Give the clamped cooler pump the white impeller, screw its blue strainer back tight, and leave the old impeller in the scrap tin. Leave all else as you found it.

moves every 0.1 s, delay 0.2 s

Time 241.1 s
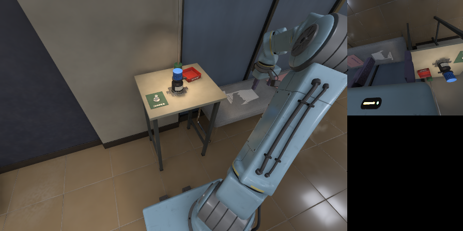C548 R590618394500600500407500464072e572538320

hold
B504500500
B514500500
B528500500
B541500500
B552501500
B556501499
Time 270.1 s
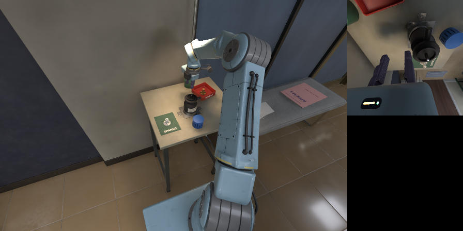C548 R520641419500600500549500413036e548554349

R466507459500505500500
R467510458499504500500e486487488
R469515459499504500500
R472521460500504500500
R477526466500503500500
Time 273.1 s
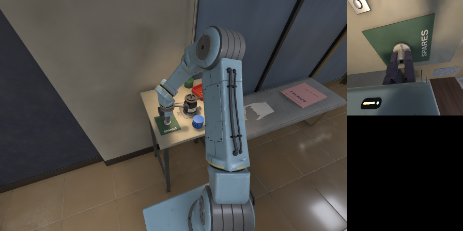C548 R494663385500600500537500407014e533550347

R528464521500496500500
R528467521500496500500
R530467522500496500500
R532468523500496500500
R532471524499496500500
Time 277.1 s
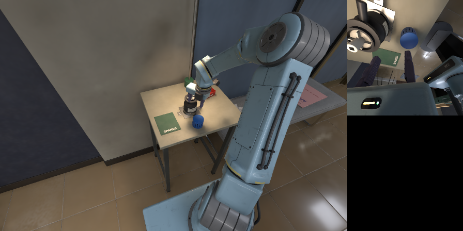C548 R536646386501600500587499450070e564541331

R509527494500488500500
R504512499500495500500
R500502499
hold
R500500500
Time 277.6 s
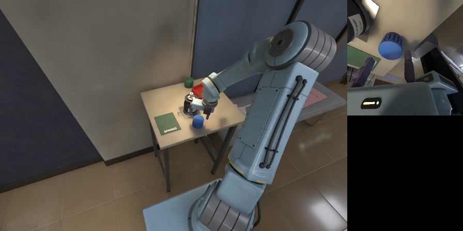C548 R541656382500600500595500469072e568545333

R499504500
R498512500
R497519501
R497524501
R498523501500500500494
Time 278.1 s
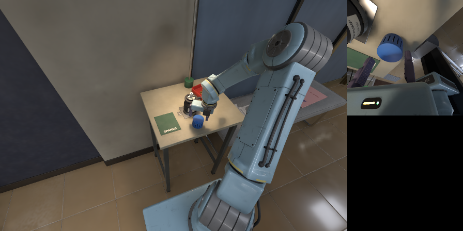C548 R540661382500600500595500469072e568548337

R497517501
R498510501
hold
hold
R499499500500500500460
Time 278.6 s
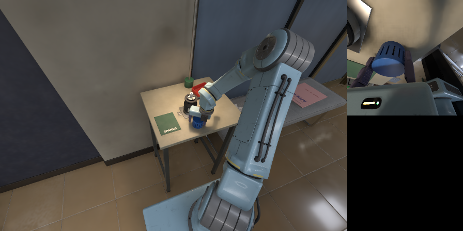C548 R539669382500600500595500469066e567552342

R499500500500500500460
R500500500500500500460
R501500500500500500490
R500498500500500500490
R500489500500500500490
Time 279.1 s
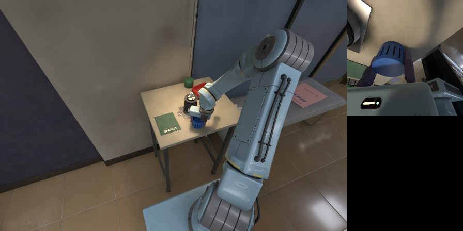C548 R539669382500600500595500469055e567552342

R500478500
R500466503
R498457506
R496454510
R494457515
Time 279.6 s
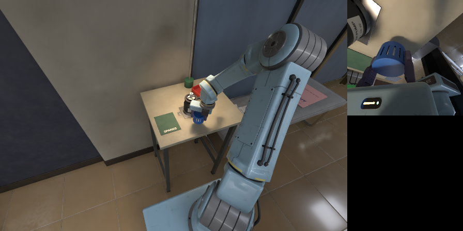C548 R539654384500600500595500469055e567545334

R492459522
R490462527
R488470532
R487479536
R488494533
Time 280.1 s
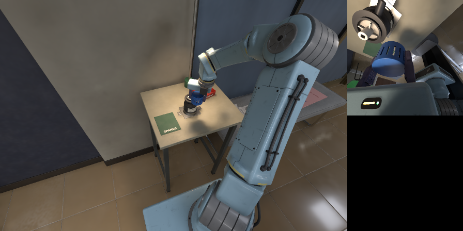C548 R534633396500600500595500469055e563542332

R490506526
R495508514
R499503505
hold
hold
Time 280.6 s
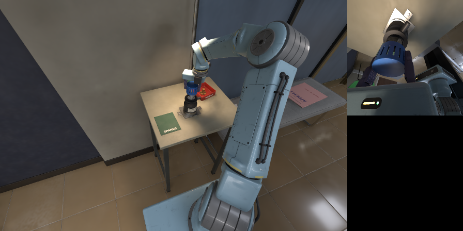C548 R530633407500600500595500469055e560547340

R500507500
R500514499
R500517499e505507506
R500515499
R501511500
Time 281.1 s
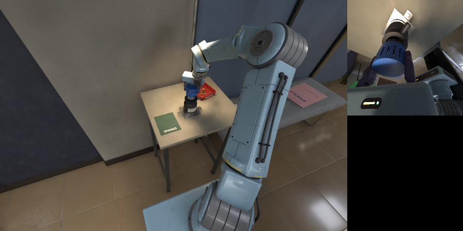C548 R530637407500600500595500469055e561548341

R500508500
R500506500
R500505499500502500500
R499502497500514500500
R497501494500528500500
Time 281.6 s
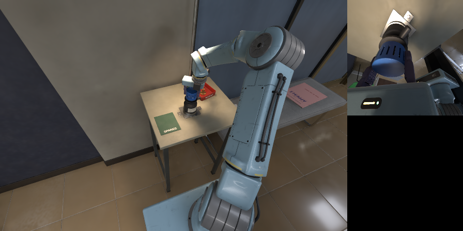C548 R530642407500600500595500468055e562551343

R494501492500540500500
R492501491500548500500
R489501492500551500500
R488501494500552500500
R487501497500553500500
